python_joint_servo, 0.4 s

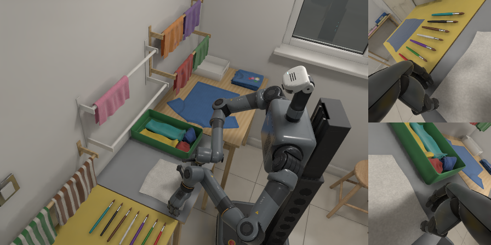R joints 56 24 -77 106 55 -115 172, 441 6 31, -2 17 -98, 14 -97 -17, 33, tips 17 22 124, 26 72 125, 6 71 125, -15 72 121. L joints 27 57 -52 118 30 -95 112, 505 235 30, -10 -15 -98, -59 -79 18, 33, tips 17 -22 124, 26 -72 124, 6 -72 125, -15 -72 121. Torso joints 618. Base. Camera 465 1039 1346, 4 -73 -68, -99 -12 7
right.servo_j([0.982, 0.412, -1.348, 1.847, 0.954, -2.009, 3.005])
right.gripper.move(0.033)
right.move_thumb(0.017, 0.022, 0.124)
right.move_index(0.026, 0.072, 0.125)
right.move_middle(0.006, 0.071, 0.125)
right.move_ring(-0.015, 0.072, 0.121)
left.servo_j([0.475, 0.993, -0.913, 2.065, 0.528, -1.661, 1.959])
left.gripper.move(0.033)
left.move_thumb(0.017, -0.022, 0.124)
left.move_index(0.026, -0.072, 0.124)
left.move_middle(0.006, -0.072, 0.125)
left.move_ring(-0.015, -0.072, 0.121)
torso.move(0.618)
base.move(0.000, 0.000, 0.000)

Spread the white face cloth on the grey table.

right.servo_j([1.140, 0.437, -1.449, 1.928, 1.022, -2.011, 2.917])
right.gripper.move(0.036)
right.move_thumb(0.017, 0.021, 0.124)
right.move_index(0.026, 0.073, 0.125)
right.move_middle(0.006, 0.073, 0.125)
right.move_ring(-0.015, 0.073, 0.121)
left.servo_j([0.480, 1.097, -0.928, 2.184, 0.477, -1.588, 1.807])
left.gripper.move(0.036)
left.move_thumb(0.017, -0.021, 0.124)
left.move_middle(0.006, -0.073, 0.125)
left.move_ring(-0.015, -0.073, 0.121)
torso.move(0.617)
